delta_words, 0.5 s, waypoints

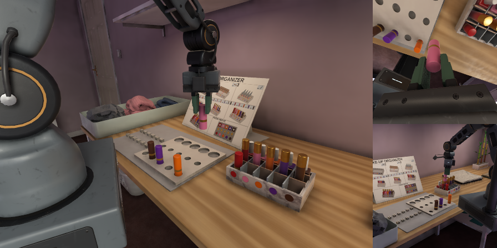R 39 139 531, -1 100 0, 97 1 -26, 23. Base. Camera 358, -2 33 94, 100 5 0

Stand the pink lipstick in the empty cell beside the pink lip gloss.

R right 125 down 11 near 68 ccw 15 close 23 B500500500
